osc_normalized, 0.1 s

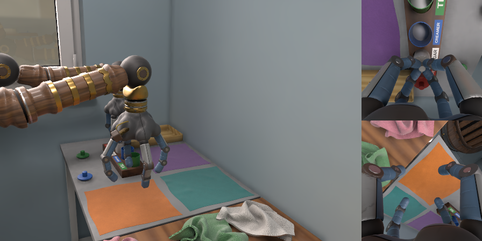R 602 -79 939, 0 0 -100, -14 99 0, 110, tips 0 -65 179, 65 0 178, 0 65 178, -64 0 179. L 628 381 871, 0 0 -100, -60 -80 0, 13, tips 0 17 176, 15 0 175, 0 -16 175, -16 0 175. Base. Camera 447 -871 1341, 32 90 -30, 95 -33 3

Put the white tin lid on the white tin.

[0.000, 0.000, 0.000, 0.000, 0.000, 0.000, -0.13, 0.000, 0.000, 0.000, 0.000, 0.000, 0.000, 0.000, 0.000, 0.000, 0.000, 0.000, 0.000, -0.002, -0.001, 0.007, 0.000, 0.000, 0.000, 0.86, 0.000, 0.008, 0.004, 0.014, 0.000, 0.007, 0.000, -0.011, 0.005, -0.014, 0.000, 0.007, 0.000, 0.000, 0.000]
